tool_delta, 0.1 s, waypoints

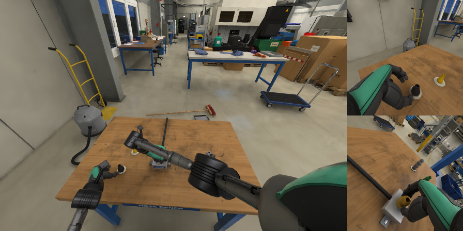R -69 598 375, 0 100 1, 99 0 12, 18, tips 9 30 123, 23 66 125, 6 62 124, -10 43 56, -22 42 51. L -300 586 303, 28 78 56, 90 0 -45, 43, tips 15 -18 124, 24 -76 125, 7 -76 125, -10 -40 66, -22 -39 60. Camera 1415, 1 61 79, 100 -1 0

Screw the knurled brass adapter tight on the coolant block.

R504500500500500500486t519532486i498482494m499489495r500500500l500500500 L501499501500500500501t500500500i500500500m500500500r500500500l501500499
